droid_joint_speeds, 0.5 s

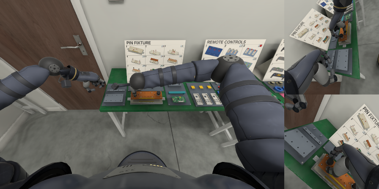R joints 91 14 -103 105 49 -74 89, 508 49 878, 0 -1 -100, 98 20 0, 32, tips 15 24 124, 24 70 126, 6 70 126, -10 40 66, -22 39 59. L joints 63 71 -62 111 94 -60 -19, 493 262 925, 0 -1 -100, -58 81 -1, 11, tips 18 -28 106, 17 -66 108, 7 -43 74, -10 -40 66, -21 -39 59. Torso joints 643. Base. Head 0 52. Camera 125 0 1348, 62 0 -79, 0 -100 0

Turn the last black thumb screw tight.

[0.09, 0.25, -0.11, -0.21, 0.95, 1.09, -2.17, 0.67, 0.000, 0.000, 0.000, 0.000, 0.000, 0.000, 0.000, 0.000, 0.000, 0.000, 0.000, 0.000, 0.000, 0.000, 0.000, 0.00, 0.00, 0.00, 0.00, 0.00, 0.00, 0.00, 0.88, 0.000, 0.000, 0.000, 0.000, 0.000, 0.000, 0.000, 0.000, 0.000, 0.000, 0.000, 0.000, 0.000, 0.000, 0.000, 0.000, 0.000, 0.000, 0.000, 0.00, 0.00]
